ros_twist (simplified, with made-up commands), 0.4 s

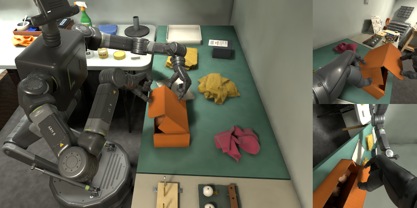R 441 -55 955, 65 6 -76, -12 99 -3, 33, tips 15 13 125, 15 80 126, 6 43 74, -10 41 66, -21 39 60. L 537 14 907, -37 -62 -69, -81 59 -9, 33, tips 15 -14 124, 16 -81 126, 6 -43 74, -10 -40 66, -22 -39 59. Base. Camera 606 -821 1609, -13 73 -67, 99 15 -3

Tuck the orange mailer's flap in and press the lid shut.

right_twist: {linear: {x: 0.031, y: 0.003, z: -0.076}, angular: {x: 0.05, y: -0.29, z: 0.01}}
right_gripper: {position: 0.034}
right_thumb: {thumb_x: 0.000, thumb_y: 0.000, thumb_z: 0.000}
right_index: {index_x: -0.001, index_y: 0.001, index_z: -0.003}
right_middle: {middle_x: 0.000, middle_y: 0.000, middle_z: 0.000}
right_ring: {ring_x: 0.000, ring_y: 0.000, ring_z: 0.000}
right_little: {little_x: 0.000, little_y: 0.000, little_z: 0.000}
left_twist: {linear: {x: 0.023, y: 0.001, z: -0.019}, angular: {x: -0.01, y: 0.22, z: -0.06}}
left_gripper: {position: 0.033}
left_thumb: {thumb_x: 0.000, thumb_y: 0.000, thumb_z: 0.000}
left_index: {index_x: -0.002, index_y: 0.001, index_z: -0.003}
left_middle: {middle_x: 0.000, middle_y: 0.000, middle_z: 0.000}
left_ring: {ring_x: 0.000, ring_y: 0.000, ring_z: 0.000}
left_little: {little_x: 0.000, little_y: 0.000, little_z: 0.000}
cmd_vel: {linear: {x: 0.000, y: 0.000}, angular: {z: 0.000}}
